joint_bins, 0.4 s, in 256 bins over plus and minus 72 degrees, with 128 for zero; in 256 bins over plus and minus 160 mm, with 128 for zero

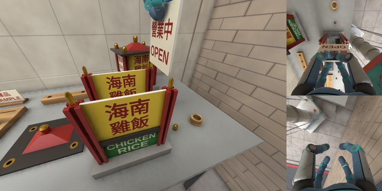R joints 109 114 -93 137 -68 89 -52, 273 -399 323, 0 0 -100, 8 -100 0, 37, tips 0 -25 123, 25 0 124, 0 25 123, -25 0 123. L joints 97 36 -64 105 -76 98 -11, 369 45 331, -2 -1 -100, -21 -98 1, 5, tips 0 9 123, 9 0 122, 0 -10 123, -11 0 123. Torso joints 418. Base. Head 15 35. Camera 162 23 308, 79 21 -57, 26 -97 0

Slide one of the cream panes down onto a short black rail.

128 128 128 128 128 128 128 74 128 128 128 128 128 128 128 128 128 128 128 128 126 128 127 129 126 127 128 0 128 128 128 128 128 128 127 128 128 128 128 128 128 128 128 128 128 128
